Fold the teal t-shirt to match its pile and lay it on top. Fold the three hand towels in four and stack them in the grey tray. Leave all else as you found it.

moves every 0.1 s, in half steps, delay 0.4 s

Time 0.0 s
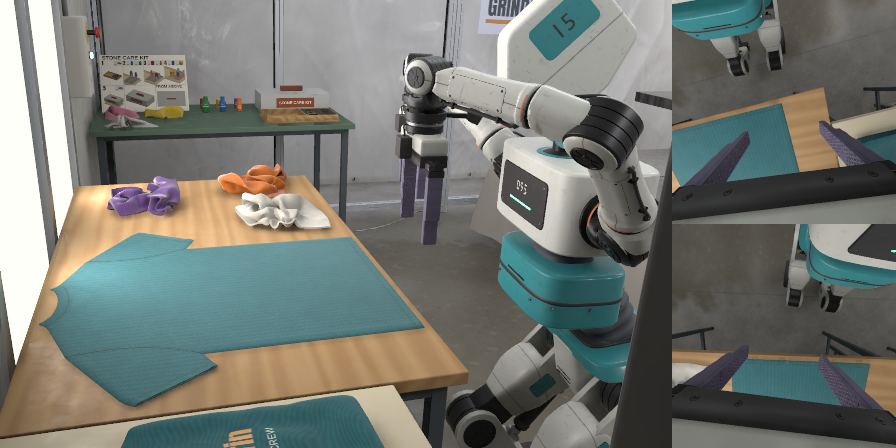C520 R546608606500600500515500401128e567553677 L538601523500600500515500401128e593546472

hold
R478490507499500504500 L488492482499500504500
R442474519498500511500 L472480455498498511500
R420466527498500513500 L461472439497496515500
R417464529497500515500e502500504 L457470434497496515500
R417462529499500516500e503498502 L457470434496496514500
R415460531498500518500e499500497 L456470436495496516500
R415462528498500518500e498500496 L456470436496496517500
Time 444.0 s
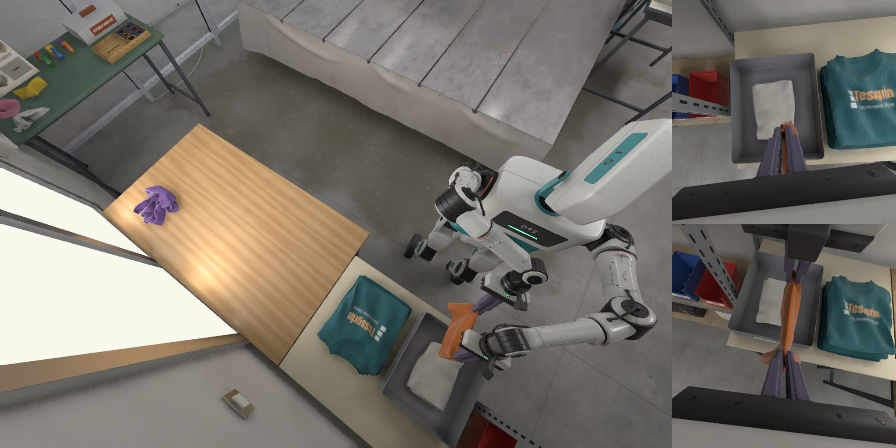C571 R611745253476590463416500553007e571661321 L588745216485595475415500553008e673678246

hold
hold
hold
hold
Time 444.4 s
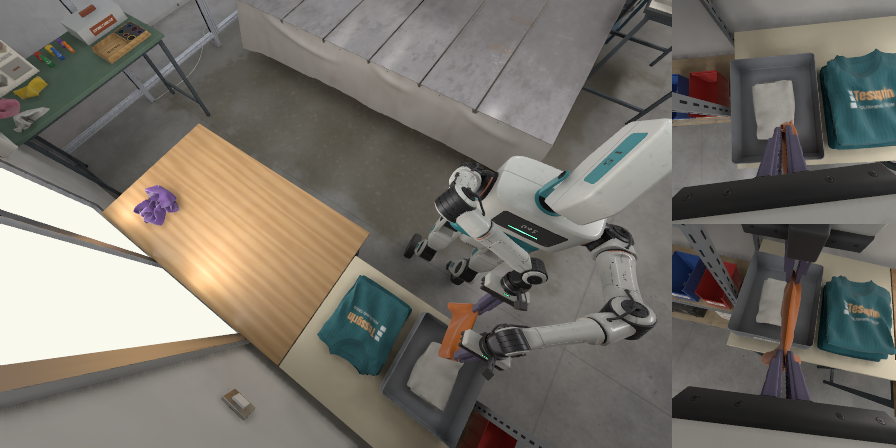C571 R611745253476590463416500553007e571661322 L588745216485595475415500553008e673678246

hold
hold
hold
hold
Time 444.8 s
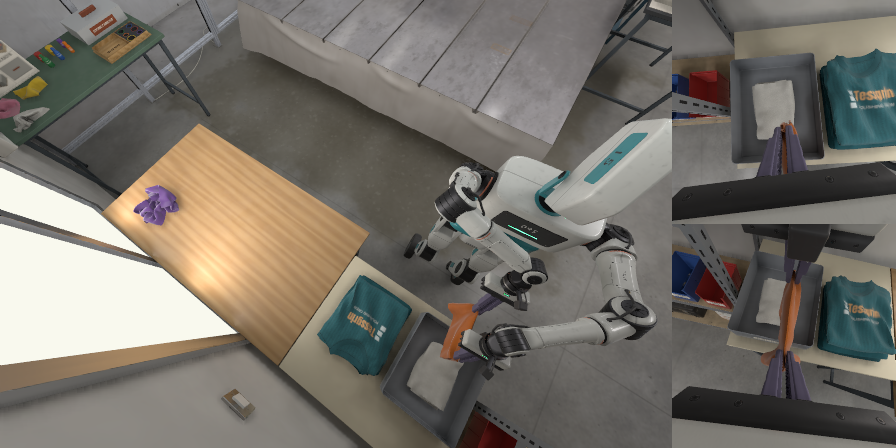C571 R611745253476590463416500553007e571661322 L588745216485595475415500553008e673678246

hold
hold
hold
hold
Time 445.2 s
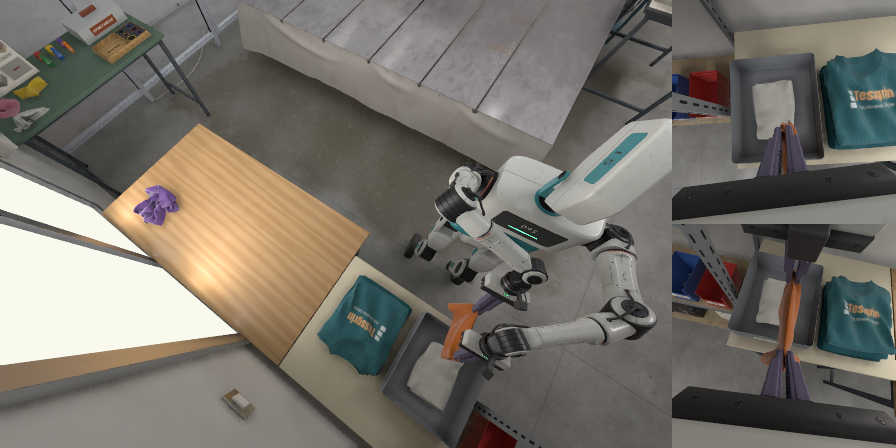C571 R611745253476590463416500553007e571661322 L588745216485595475415500553008e673678246

hold
hold
hold
hold
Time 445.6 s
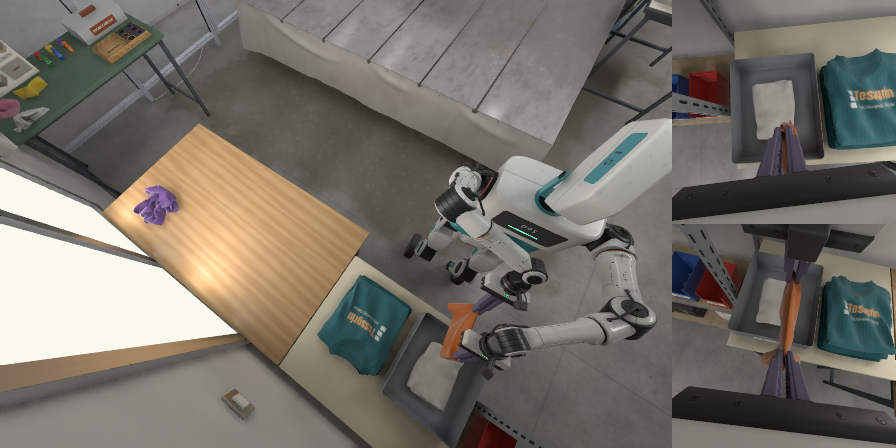C571 R611745253476590463416500553007e571661322 L588745216485595475415500553008e673678246

hold
B506500500
B519500501
B534500501
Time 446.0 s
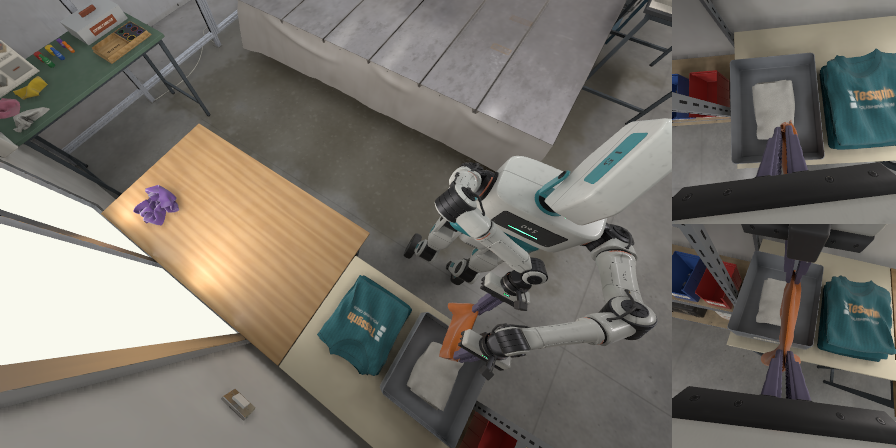C571 R611745253476590463416500554007e571661322 L588745216485595475415500553008e673678246

B546500501
B554500501
B557500501
B556500501
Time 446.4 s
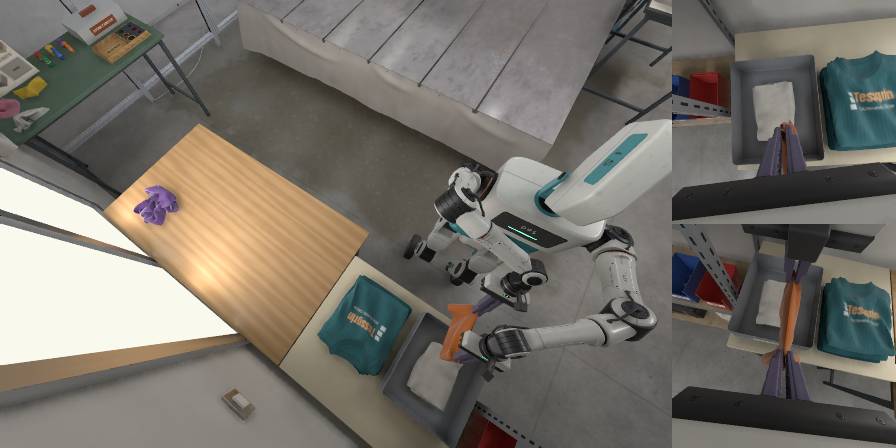C571 R609745249476589462415500553007e567661315 L586745212484595474415500553008e669678239

B550500501
B539500501
B525500500
B511500500
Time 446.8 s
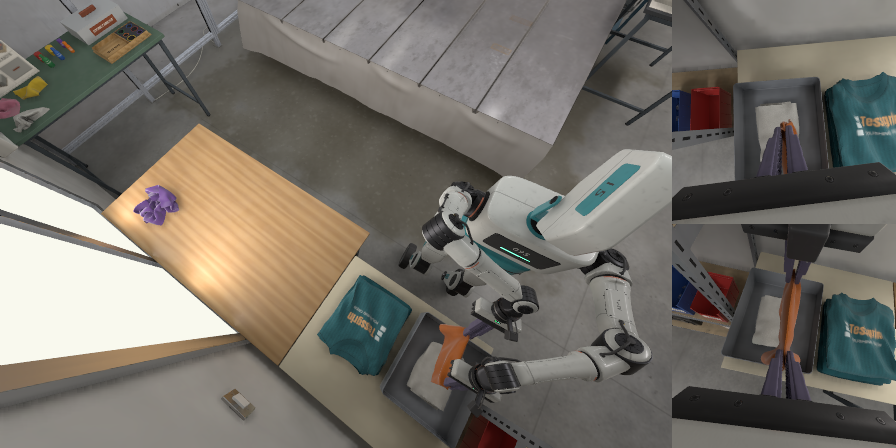C571 R596745228476590463415500553007e554661294 L574745191485595475415500553008e657678218

hold
hold
hold
hold
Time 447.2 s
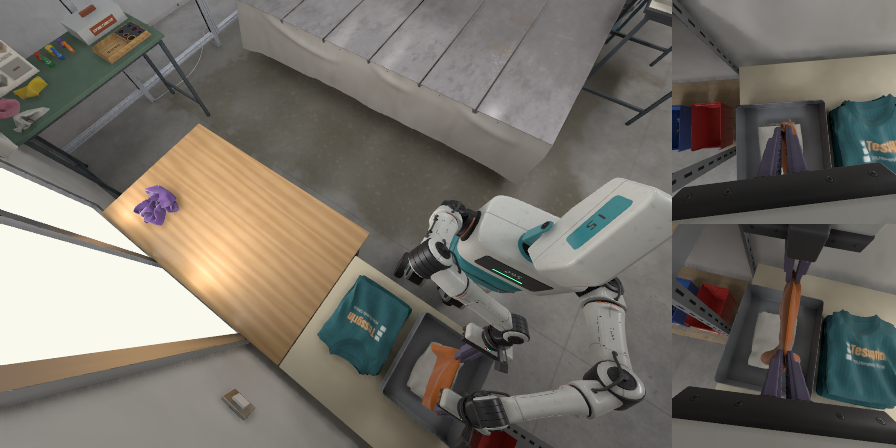C571 R588745214476590463415500553007e548661283 L566746177485596475415500553008e650678208

hold
hold
hold
hold
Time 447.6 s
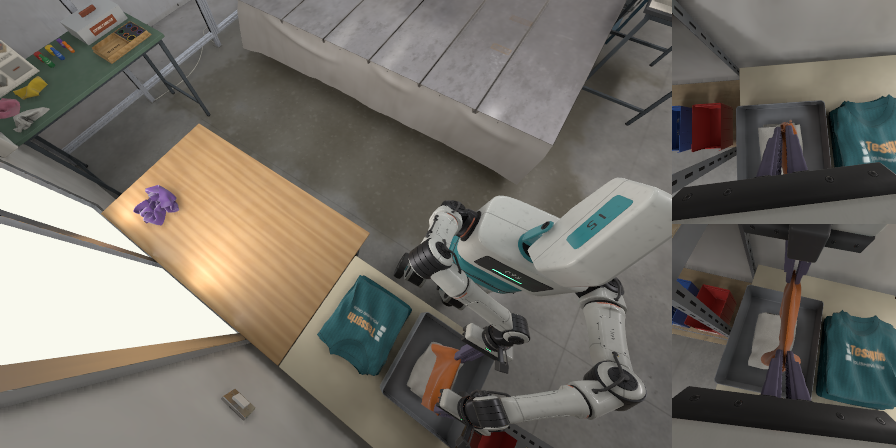C571 R589745215476590462415500553007e548661283 L566745178485595475415500553008e650678208

hold
R500504500 L500504500
R500516500e500516500 L500516500e500516500
R500532500e500534500 L500534500e500534500
R500544500e500544500 L500546500e500544500
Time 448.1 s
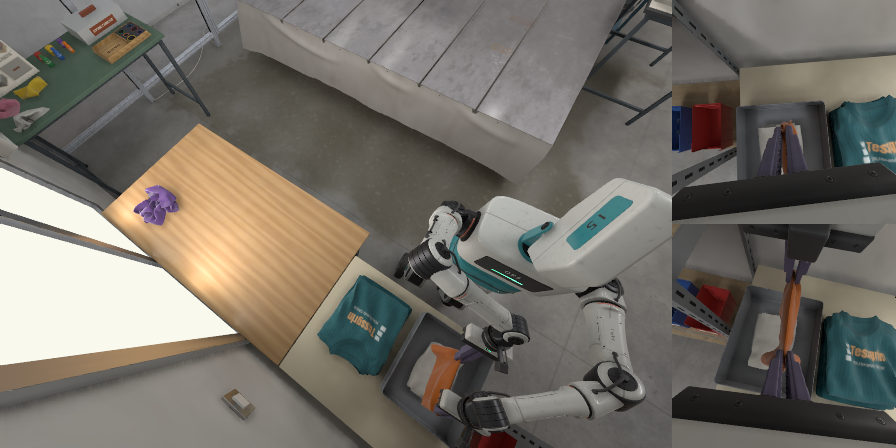C571 R589745215476590463415500553007e548661283 L566745178485595475415500553008e650678208

R500548500e499544498 L500548500e500546500
R500548500e499544498 L500546500e499544498
R500538500e501540502 L500538500e500540500
R500522500e501528504 L500524500e501530502
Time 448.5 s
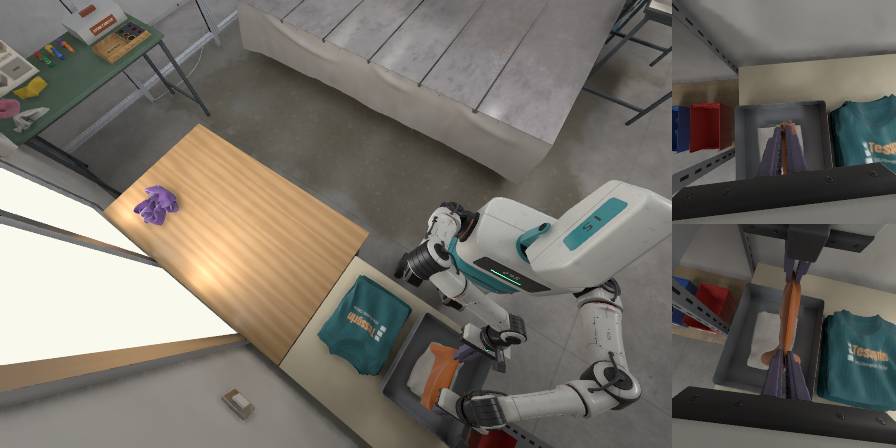C571 R589750215476590463415500553007e548667283 L566751178485595475415500553008e650685208

R500506500
hold
hold
hold
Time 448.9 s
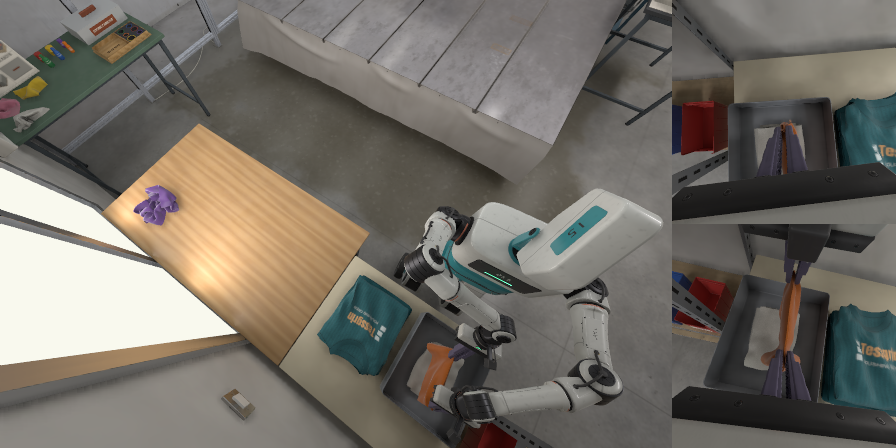C571 R589759215476590463415500553007e548675283 L566760177485596475415500553008e650692208

hold
L500500500
hold
hold
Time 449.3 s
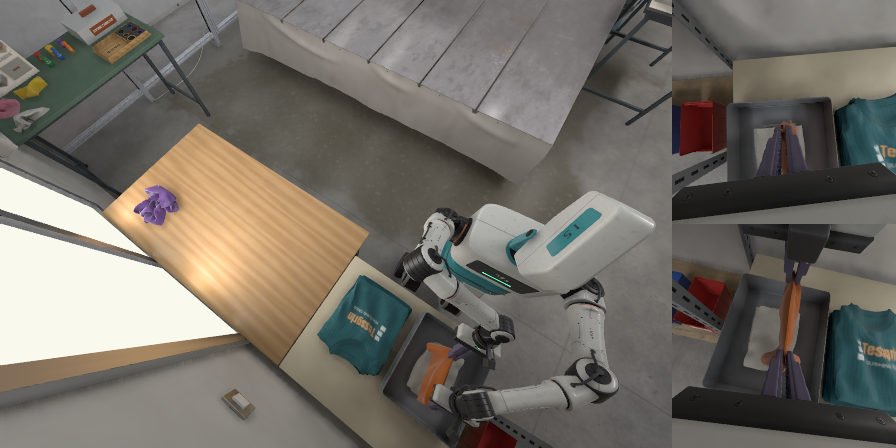C571 R589760214476590462415500553007e548676283 L566760178485595474415500553008e650693208

R508500498496502495500 L505500496499502498500
R516500492492502490500 L515500493498502494500
R527500485489504485500 L525500486494504489500
R536502480487504481500 L532502481494504487500
R543506476485504480500 L537504477493504485500
R548508472484502478500 L542506474492504484500
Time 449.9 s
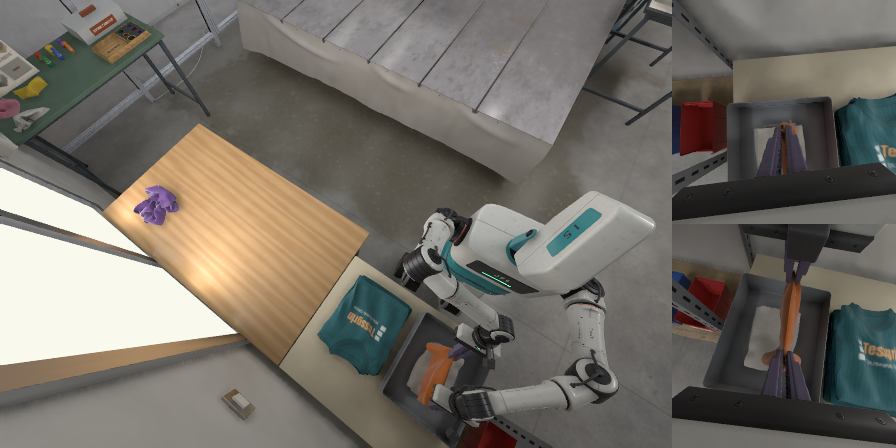C571 R590760214479590461415503553007e547676284 L567761177486596474415502553008e651693208

R551510469484502478500 L546510468490502482500
R551514464484502478500 L550514465487500481500
R553524462487500479500 L551526464487500481500
R550536465488500483500e513528468 L549536463488500483500
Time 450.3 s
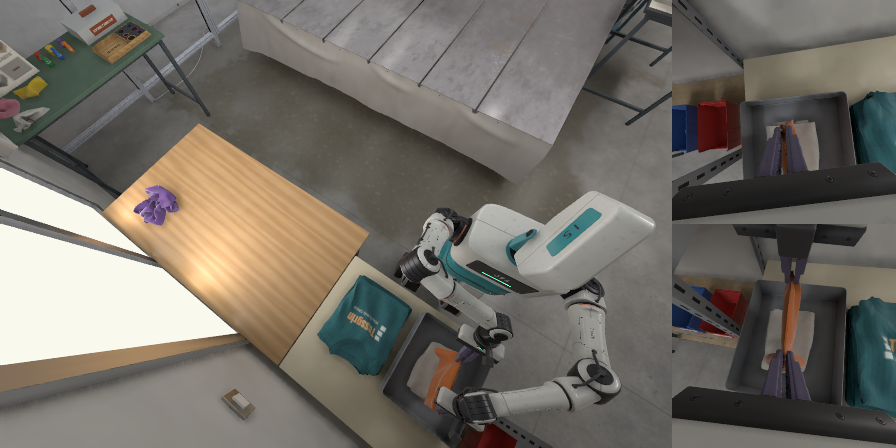C571 R596761210488588454418517554007e546678283 L573761173493595471417511555008e651693208

R539534472492500488500e515522474 L541534470491500486500
R527526481493500492500e508520480 L527526481493500492500
R509524495e497516490 L509524495
R492526507e489512499 L494528506499500498500
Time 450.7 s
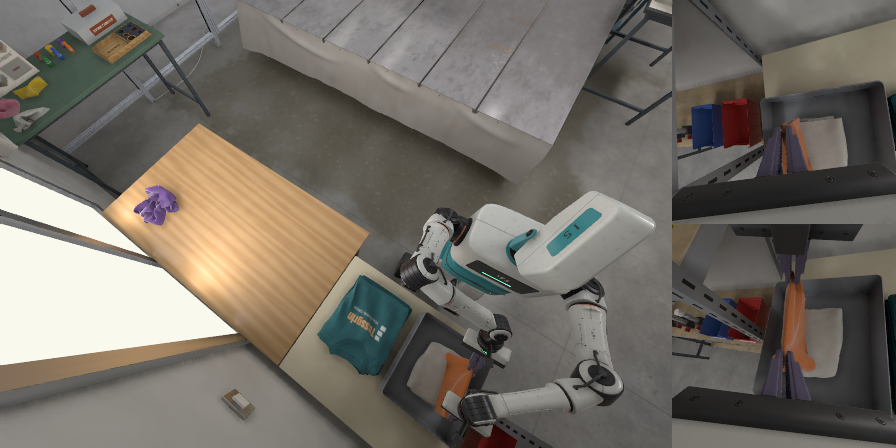C571 R609765201503583444423538552007e548685276 L585766165507592462420528553008e653693206

R478536516500500500500e482514504 L480538515
R471544520503500501500e480518504 L471544520501500502500
R468548523503500503500e480518504 L466548524502500506500
R464546526504498507500 L464546524504500507500
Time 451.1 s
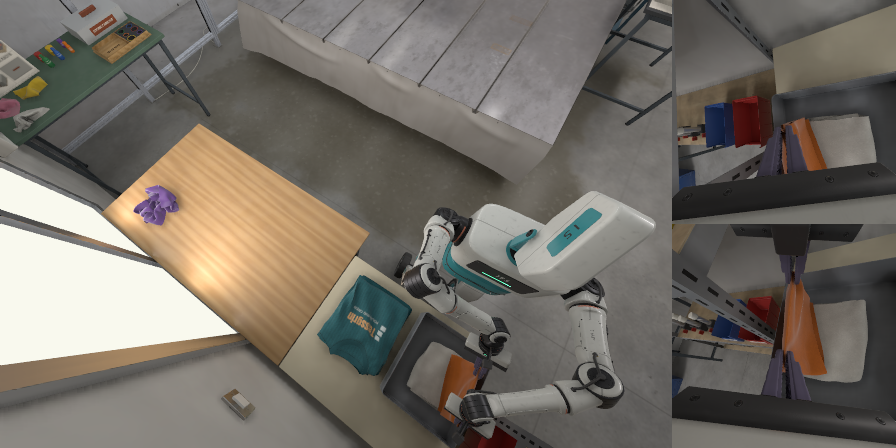C571 R614772199506580441425543550007e549688273 L590772162512590459422534552008e653696205

R463544529505500509500 L461544528505500509500
R459542530508500510500 L459542530506500511500
R459540530508500512500e492504502 L457538531508500512500
R456536531511500513500e499498503 L456536531509500514500
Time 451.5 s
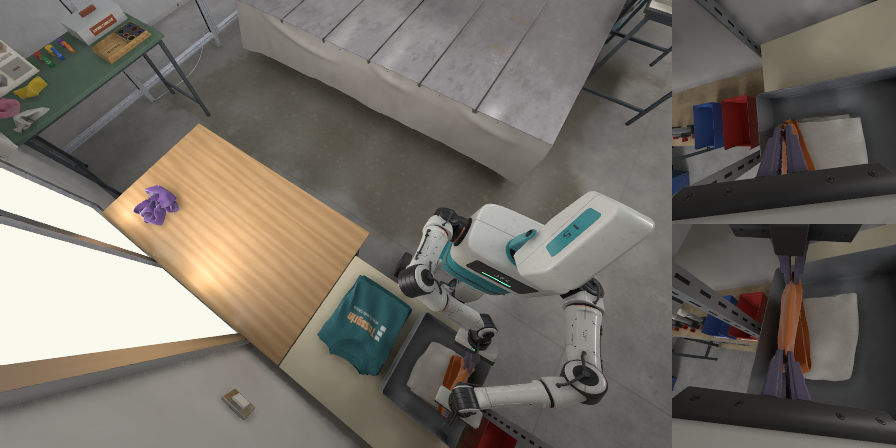C571 R607781203505581442424541551007e545692274 L583782167509591461421531553008e648702206

R454532532512500517500e503494501 L454534534509500514500
R454530534513500521500e508494498 L456530531509502514500
R463524529513500519500e511494494 L461522528509502514500
R471516520511502513500e511494494 L473514519506500511500
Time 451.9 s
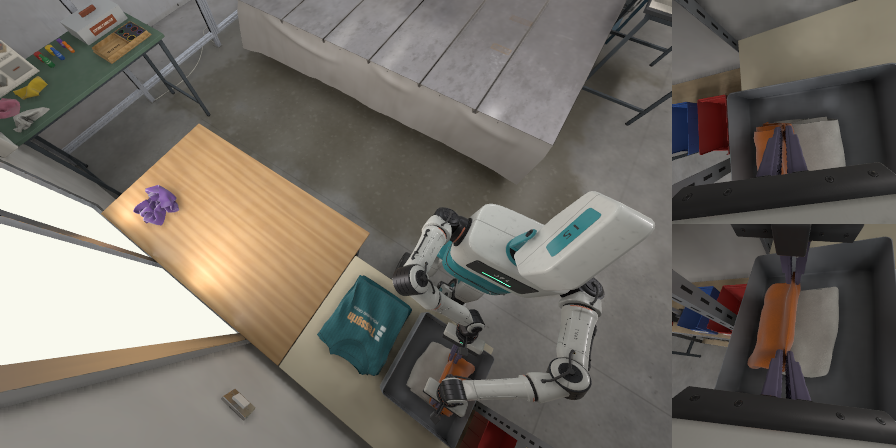C571 R598790210498585447421532552007e542694275 L574791173502594466419522554008e644707207

R485510511507502508500 L484508509504500507500
hold
L500502500
hold
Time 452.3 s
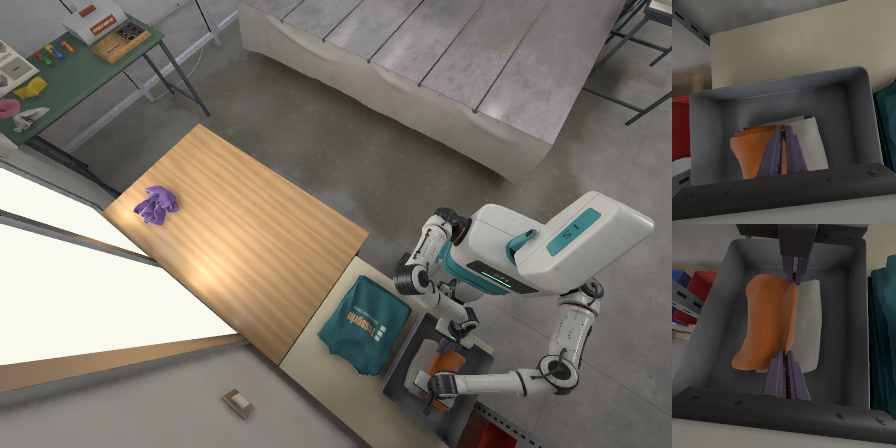C571 R589796216487588454418517554007e544692274 L565796179493596471417511555008e641711208

hold
hold
hold
R505492496499500498500 L504490494499500498500
